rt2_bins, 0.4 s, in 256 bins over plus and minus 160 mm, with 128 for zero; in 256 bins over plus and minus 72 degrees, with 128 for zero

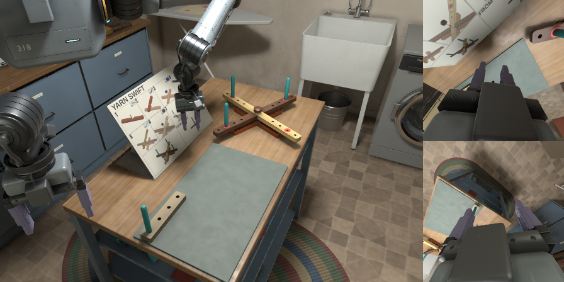R 659 -10 332, 0 0 -100, 0 -100 0, 94. L 212 373 149, 0 -1 -100, 16 99 -1, 36. Base. Camera 1119 132 789, -75 26 -61, 35 94 -3

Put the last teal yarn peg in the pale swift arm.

0 128 128 128 128 128 128 0 184 77 133 128 128 128 158 128 128 128
